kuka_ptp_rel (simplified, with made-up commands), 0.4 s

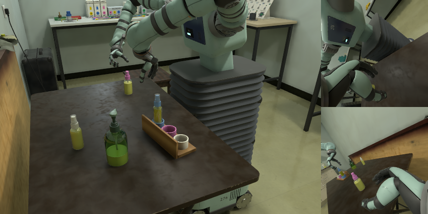R joints 86 90 -124 107 -134 -57 -56, 395 -255 841, -36 87 -35, 93 36 -4, 51, tips 13 7 104, 18 71 105, 3 71 106. L joints 118 77 -118 114 -49 65 39, 412 179 902, 19 -23 -95, 81 59 2, 45, tips 12 -10 104, 20 -68 106, 6 -69 106. Torso joints 176. Base. Camera 716 1052 1235, -34 -83 -44, -92 38 -1

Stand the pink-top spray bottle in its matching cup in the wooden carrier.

R: GRIP(51.3)
L: PTP_REL {A1 -0.05, A2 -12.42, A3 4.46, A4 1.91, A5 4.76, A6 -16.70, A7 18.93}
